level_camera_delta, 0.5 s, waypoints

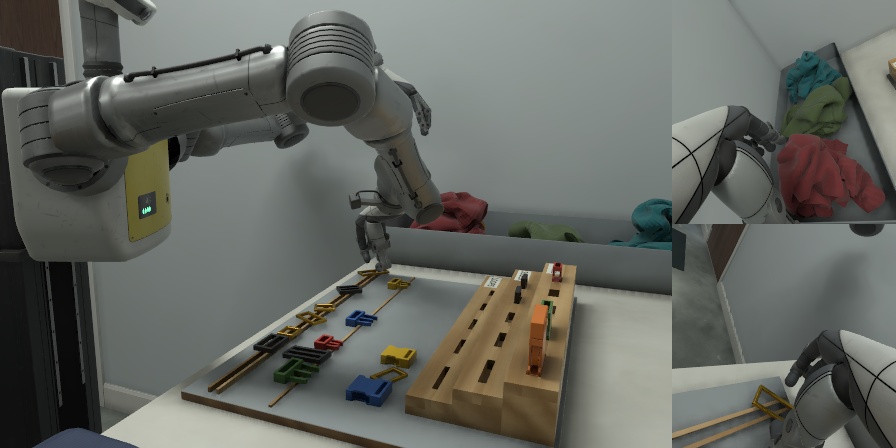R 72 293 1062, 6 100 8, -32 -5 94, 25, tips 15 22 122, 17 80 123, 7 47 80, -11 44 71. L 143 36 1309, 0 100 0, -100 0 3, 104, tips 9 10 133, 25 -112 135, 6 -113 135, -11 -113 131. Base. Camera 329, 0 19 98, 100 0 0

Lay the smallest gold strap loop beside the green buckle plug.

R454447403498474503501t500500500i500500500m500500500r499500500 L499499500500500500500
